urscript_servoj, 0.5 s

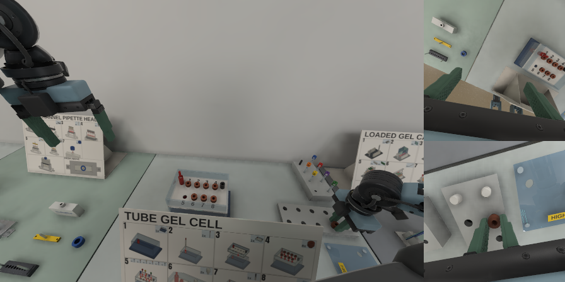R joints 91 96 -97 122 -102 69 -45, 299 -474 884, 0 0 -100, -96 28 0, 21. L joints 123 42 -74 95 -76 115 -123, 470 239 1213, 0 0 -100, 0 -100 0, 110. Torso joints 470. Base. Camera 157 -15 1404, 79 -13 -60, -17 -99 0
servoj([1.5847, 1.6688, -1.6889, 2.1379, -1.7804, 1.2071, -0.7824]) # right
rq_move(207) # right
servoj([2.1408, 0.7380, -1.2860, 1.6497, -1.3264, 2.0006, -2.1480]) # left
rq_move(0) # left
set_torso([0.470])
set_base([0.000, 0.000, 0.0000])

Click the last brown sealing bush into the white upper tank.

servoj([1.6592, 1.4968, -1.5158, 2.2905, -1.6964, 1.4554, -0.4888]) # right
rq_move(255) # right
set_base([0.000, 0.000, 0.0001])
